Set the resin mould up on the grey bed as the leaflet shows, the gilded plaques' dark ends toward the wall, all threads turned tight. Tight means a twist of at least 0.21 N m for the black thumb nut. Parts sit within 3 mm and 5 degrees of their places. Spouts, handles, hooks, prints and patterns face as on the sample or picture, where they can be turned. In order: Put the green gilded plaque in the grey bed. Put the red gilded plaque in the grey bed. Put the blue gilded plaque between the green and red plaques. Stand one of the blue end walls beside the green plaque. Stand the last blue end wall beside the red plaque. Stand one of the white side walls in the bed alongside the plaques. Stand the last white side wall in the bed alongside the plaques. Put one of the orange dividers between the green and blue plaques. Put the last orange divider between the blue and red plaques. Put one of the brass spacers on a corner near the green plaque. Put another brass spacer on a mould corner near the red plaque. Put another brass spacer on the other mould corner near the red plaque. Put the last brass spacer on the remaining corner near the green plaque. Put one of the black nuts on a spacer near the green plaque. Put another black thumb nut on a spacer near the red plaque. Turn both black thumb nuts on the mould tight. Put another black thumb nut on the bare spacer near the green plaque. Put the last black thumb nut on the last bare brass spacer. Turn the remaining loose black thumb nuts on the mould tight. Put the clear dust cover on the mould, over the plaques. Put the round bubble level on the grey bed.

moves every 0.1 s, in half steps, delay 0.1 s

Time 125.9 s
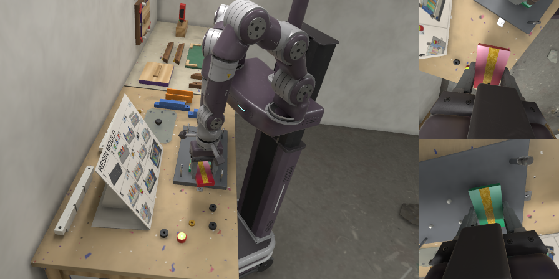C538 R519724487500600500494500400055e521596491 L519688441500600500598500521055e532563449

hold
hold
hold
hold
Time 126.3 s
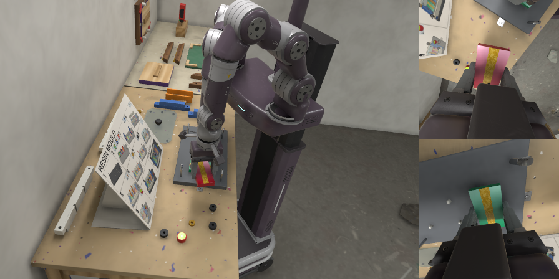C538 R519724487500600500494500400055e520596491 L519688441500600500598500521055e532563449

hold
hold
R502498500
R502500500
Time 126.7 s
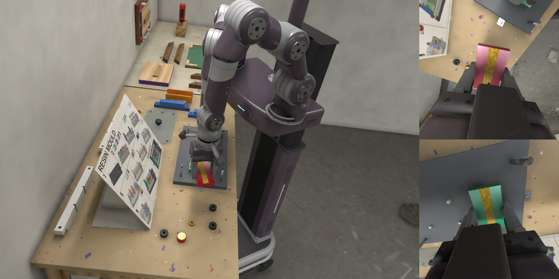C538 R519724487500600500494500400055e520596491 L519688441500600500598500521055e532563449

R502504502
R502508502
hold
hold
